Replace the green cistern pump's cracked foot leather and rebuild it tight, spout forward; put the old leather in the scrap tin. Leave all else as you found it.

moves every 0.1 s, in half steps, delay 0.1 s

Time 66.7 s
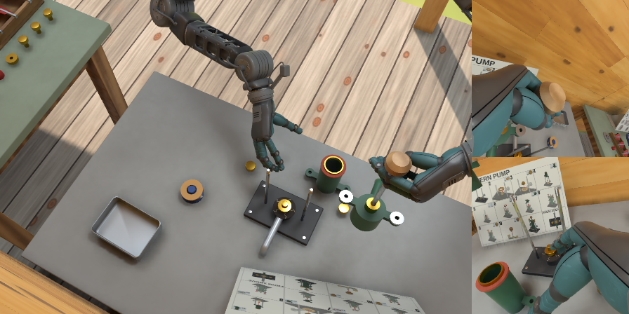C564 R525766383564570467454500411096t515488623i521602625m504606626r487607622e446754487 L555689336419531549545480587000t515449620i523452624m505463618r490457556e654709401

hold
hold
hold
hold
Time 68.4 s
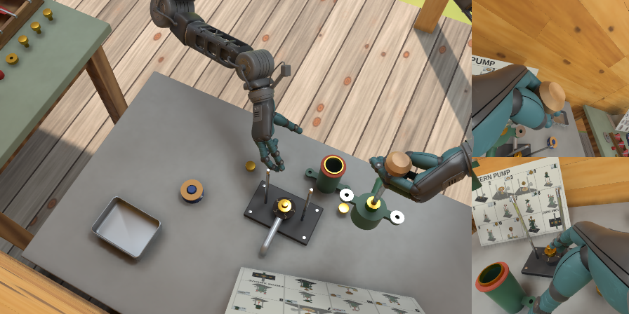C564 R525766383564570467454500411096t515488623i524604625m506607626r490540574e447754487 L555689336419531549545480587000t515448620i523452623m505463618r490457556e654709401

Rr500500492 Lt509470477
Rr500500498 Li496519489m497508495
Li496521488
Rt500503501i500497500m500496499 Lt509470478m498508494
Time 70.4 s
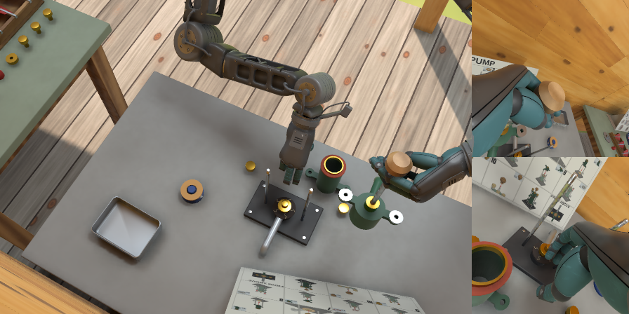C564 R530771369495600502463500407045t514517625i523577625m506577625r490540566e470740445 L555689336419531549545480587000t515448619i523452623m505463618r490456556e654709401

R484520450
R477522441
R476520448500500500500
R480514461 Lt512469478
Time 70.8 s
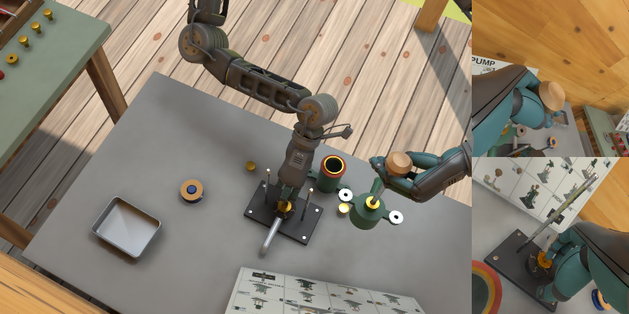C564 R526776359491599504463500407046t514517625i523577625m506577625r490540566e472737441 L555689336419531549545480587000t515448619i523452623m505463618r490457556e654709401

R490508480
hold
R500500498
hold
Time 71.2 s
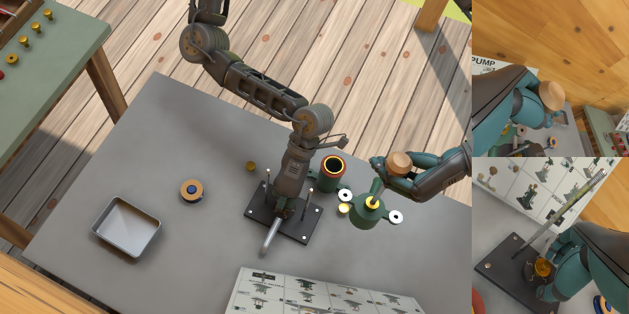C564 R525777356491599504463500407046t514517625i523577625m506577625r490540566e473736441 L555689336419531549545480587000t515448619i523452624m505463618r490457556e654709401

hold
Lt512469477
Li494522486
hold
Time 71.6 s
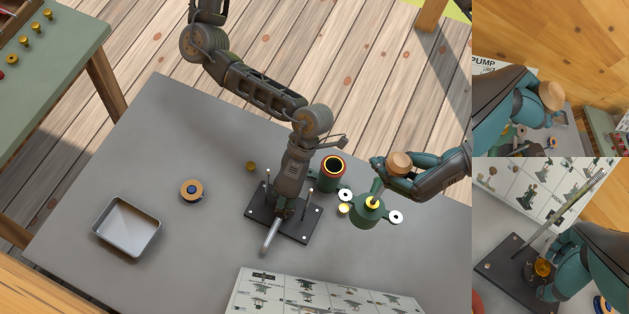C564 R525777356491599504463500407046t514517625i523577625m506577625r490540566e473736441 L555689336419531549545480587000t515447619i523452623m505463618r490456556e654709401

hold
Li494522487
hold
hold
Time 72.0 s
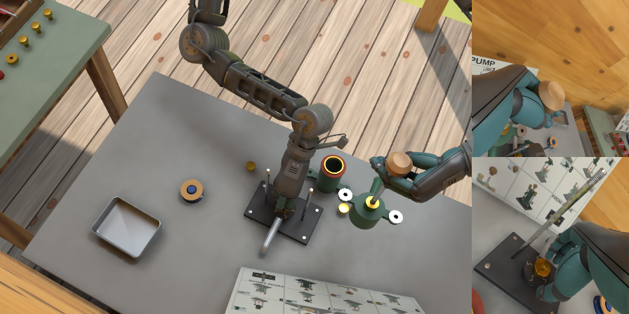C564 R525777356491599504463500407046t514517625i523577625m506577625r490540566e473736441 L555689336419531549545480587000t515447619i523452623m505463618r490456556e654709401

hold
Lt513469477
hold
hold
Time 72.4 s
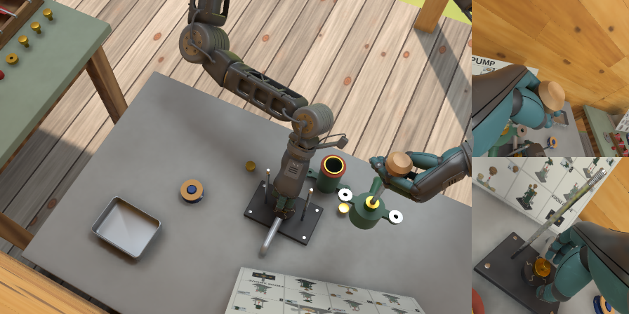C564 R525777356491599504463500407046t514517625i523577625m506577625r490540566e473736441 L555689336419531549545480587000t515447619i523452623m505463618r490457556e654709401

hold
hold
hold
R498504490
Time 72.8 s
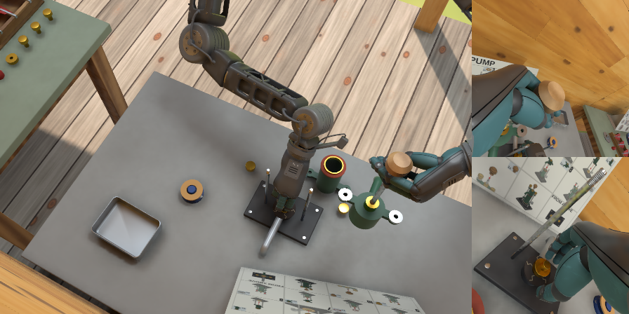C564 R525777356491599504463500407046t514517625i523577625m506577625r490540566e473736441 L555689336419531549545480587000t515447619i523452623m505463618r490457556e654709401

R494512481
R494520477
R494526479
R497526486
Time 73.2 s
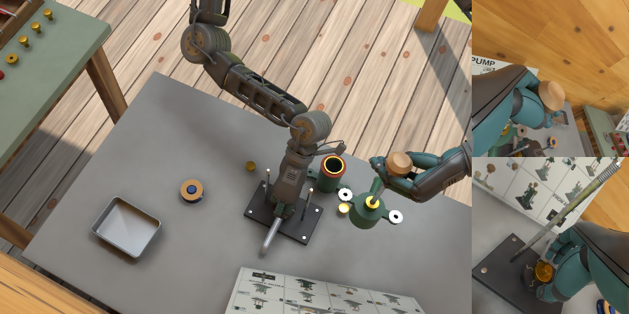C564 R524781352491599504463500407046t514517625i523577625m506577625r490540566e474736440 L555689336419531549545480587000t515447619i523452623m505463618r490457556e654709401

R499524494
R500514498
hold
Lt514469476
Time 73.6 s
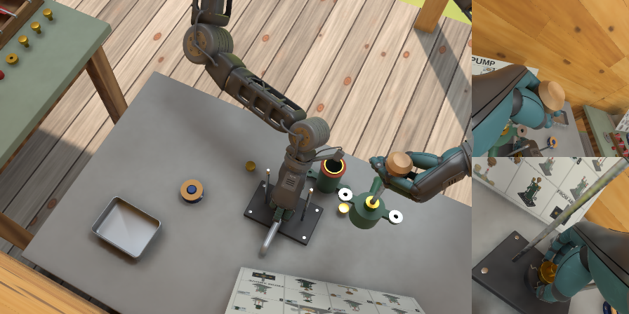C564 R523784352491599504463500407046t514517625i523577625m506577625r490540566e475737441 L555689336419531549545480587000t515447619i523452623m505463618r490457556e654709401

Rt501507499i500495500m500494500
Rt501512499i500489500m500488500
Ri500489500m500488500
Rt500503500i500500501m501500500 Lt514469477
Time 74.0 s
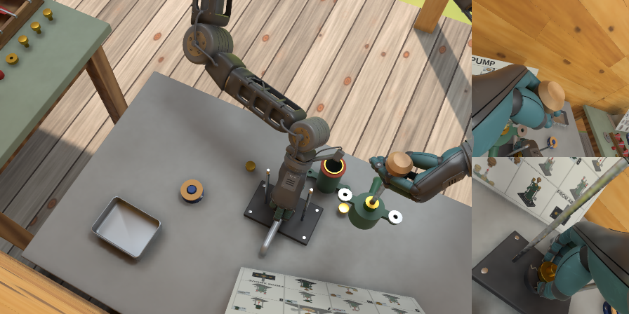C564 R523784352491599504463500407030t515524624i524569625m506569626r490540566e475737441 L555689336419531549545480587000t515447619i523452623m505463618r490457556e654709401

Rt500506499i500501500m500500499r500500498
Rt501511497i500499499m500498498r500500497
Rt501509498
Rt501510498i499494499m500493498r500500497
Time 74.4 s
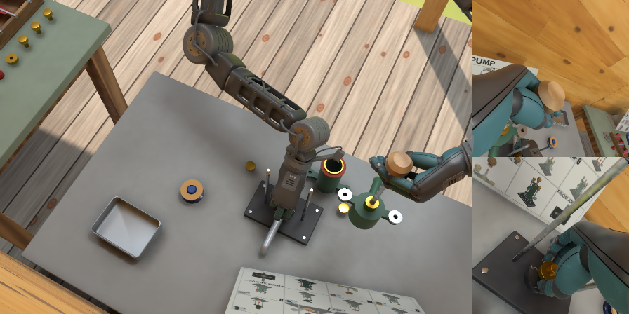C564 R523784352491599504463500407029t516526624i524570625m506570625r490540564e475737441 L555689336419531549545480587000t515447619i523452623m505463618r490456556e654709401

Rt500509498r500500497
hold
Rt500510498r500500497
Ri500496499m500495499
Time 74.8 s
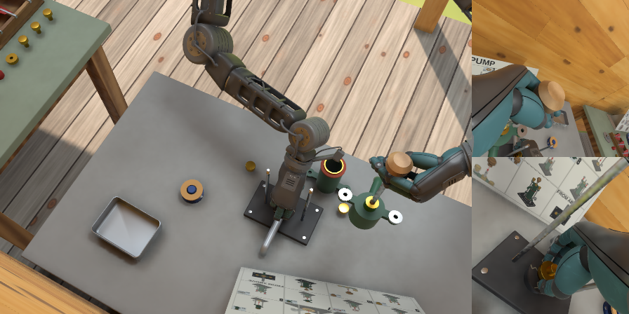C564 R523784352491599504463500407028t516526624i523569625m506570625r490540560e475737441 L555689336419531549545480587000t515447619i523452623m505463618r490456556e654709401

Rr500501497
Lt514469476
R500494498
R500484498r500501498
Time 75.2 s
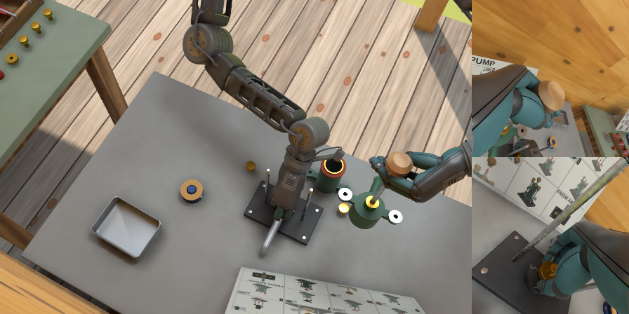C564 R523784352491599504463500407028t515526624i524569625m506570625r490541558e475737441 L555689336419531549545480587000t515447619i523452623m505463618r490456556e654709401

R502472502
R506464509 Lt515469476
R513468524m500494498r500501499e488496500
R526480550 Li494523486
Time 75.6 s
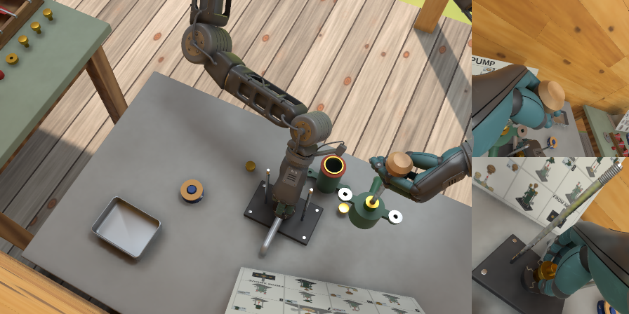C564 R525778354491600503463500407028t515526624i524569625m506570625r490542556e473736440 L555689336419531549545480587000t515447619i523452623m505463618r490456556e654709401

R532496573
R527506589
R503512591
R475520584e450528546
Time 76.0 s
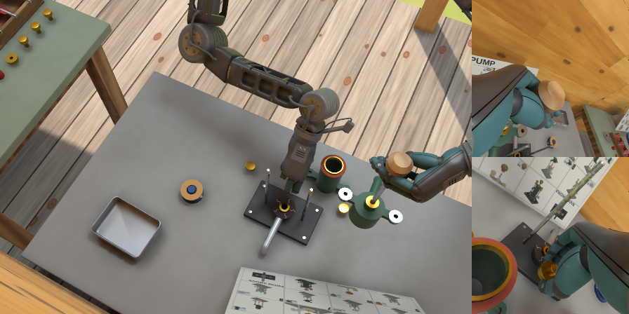C564 R529778372491600503464500407028t515526624i524569625m506570625r490543555e469742447 L555689336419531549545480587000t515447619i523452623m505463618r490456556e654709401

R461532564e445522545
R469550539e464518537
R485554517e484516525
R496548503e497510517
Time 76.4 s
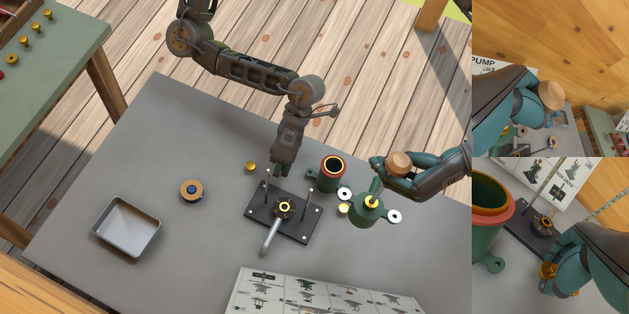C564 R523787382491600504464500407028t515526624i524569625m506570625r490543555e462746455 L555689336419531549545480587000t515447619i523452623m505463618r490457556e654709401

R500536498e502508510
R500526498
R500516498
hold
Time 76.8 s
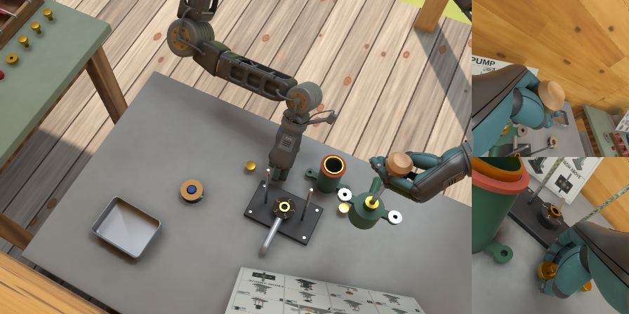C564 R523793382491599504463500407028t515526624i524569625m506570625r490543555e462747456 L555689336419531549545480587000t515447619i523452623m505463618r490457556e654709401

hold
hold
hold
hold
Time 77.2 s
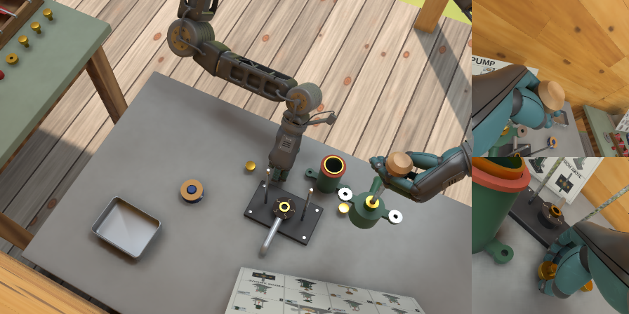C564 R523793382491599504463500407028t515526624i524569625m506570625r490543555e462747456 L555689336419531549545480587000t515447619i523452623m505463618r490456556e654709401

Rt501506499i500498500m500497499
Rt500501500i500499500m500499500
Rt500498500i500502500m500502500
Rt500496500i500504500m500504500
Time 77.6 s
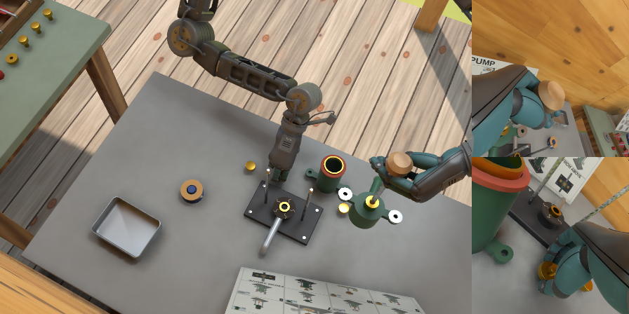C564 R523793382491599504463500407030t515525624i524570625m506570625r490543555e462747456 L555689336419531549545480587000t515447619i523452623m505463618r490457556e654709401

Rt500492500i500508500m500508500r500499502
Rt500492500i500506500m500506500r500499505
Rr500499505
R500500498t500498500r500499505
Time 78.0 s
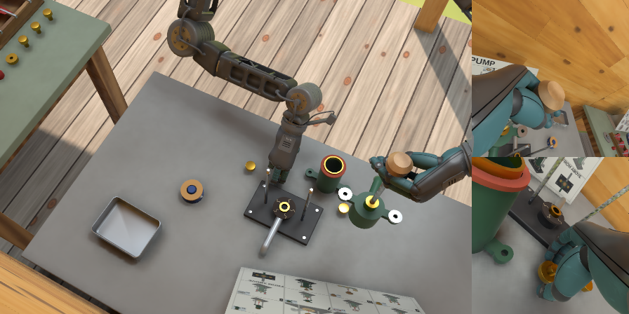C564 R523793382491599504463500407045t515517624i524577625m506577625r490542559e462747456 L555689336419531549545480587000t515447619i523452623m505463618r490457556e654709401

R500494498t500497500i500503500m500503500r500499505
R500482498t500497500r500499505
R499460496t500490500i500510500m500510500
R500436492500498500500t500490500i500510500m500510500
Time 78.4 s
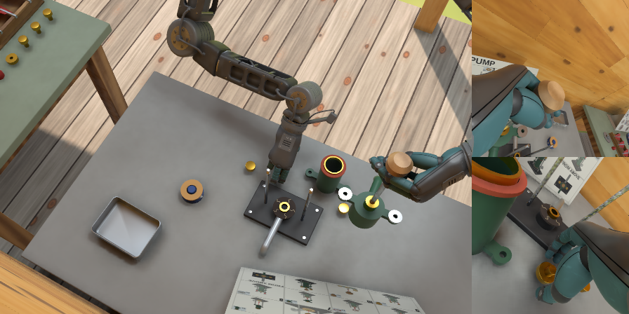C564 R523789381491599504463500407053t515513624i524581625m506581625r490540565e462747456 L555689336419531549545480587000t515447619i523452623m505463618r490456556e654709401

R500434488500490500500r500500501
R498458480500476500500t500496500e477476484
R497484474500466500500
R496496470500462500500
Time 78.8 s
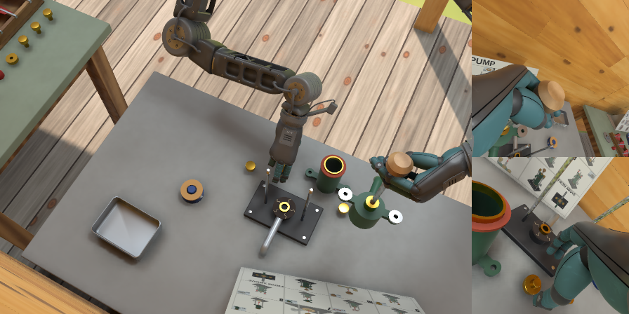C564 R523780378490599502478500403069t515505624i524589625m507589625r490540566e458742453 L555689336419531549545480587000t515447619i523452623m505463618r490457556e654709401

R498498468500460500500
R498498466500460500500
R497498464500464500500
R498498458500472500500
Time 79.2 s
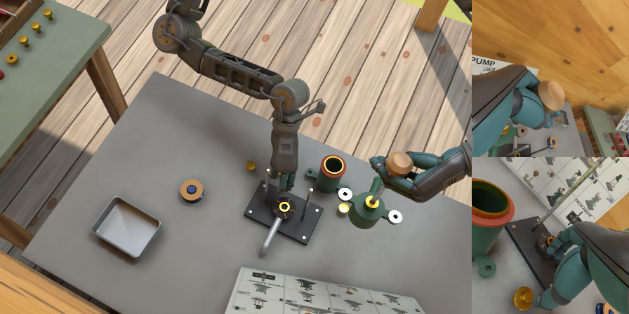C564 R522780371490599500505500400070t515504624i524589625m507589625r490540566e454739451 L555689336419531549545480587000t515447619i523452623m505463618r490456556e654709401

R500500447500480500500
R506502434500486498500
R506504434500492498500
R504502448500496500500e521482474
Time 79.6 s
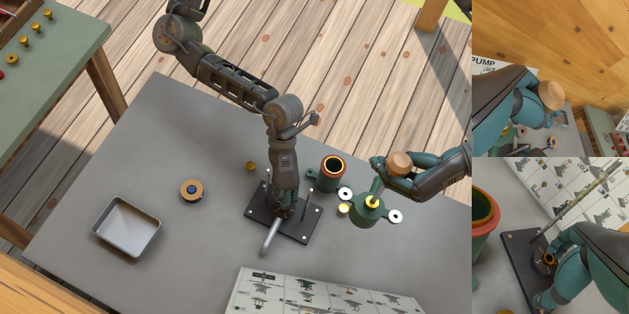C564 R523780359490600499516501401070t515504624i524589625m507589625r490540566e457735446 L555689336419531549545480587000t515447619i523452623m505464618r490456556e654709401

R502500467498498500500
R501500484
hold
hold
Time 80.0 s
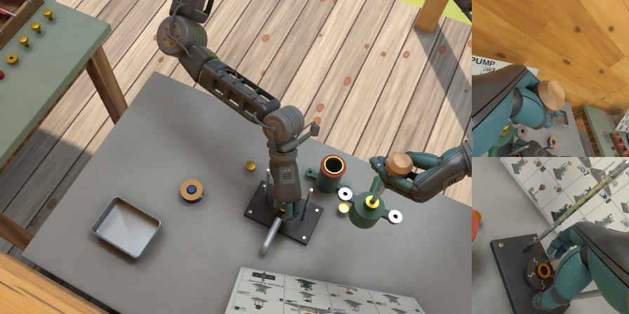C564 R523781354490599498517500402070t515504624i524589625m507589625r490540566e459734444 L555689336419531549545480587000t515447619i523452623m505464618r490456556e654709401

R500500500
hold
hold
R500500500
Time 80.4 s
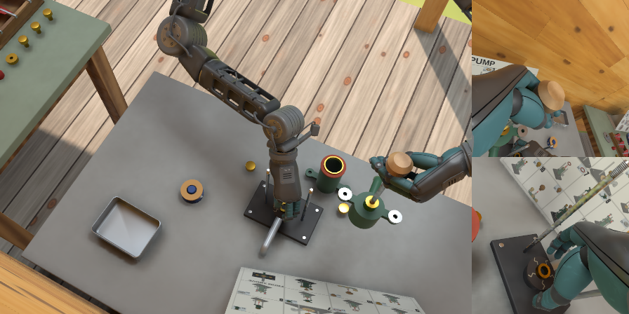C564 R523781355490599498517500402070t515504624i524589625m507589625r490540566e459734444 L555689336419531549545480587000t515447619i523452623m505464618r490456556e654709401

hold
R500500500
hold
hold
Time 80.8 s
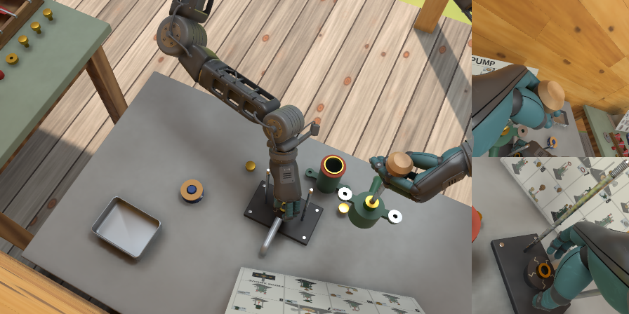C564 R523781355490599498517500402070t515504624i524589625m507589625r490540566e459734444 L555689336419531549545480587000t515447619i523452623m505464618r490456556e654709401

R500500498
hold
hold
hold
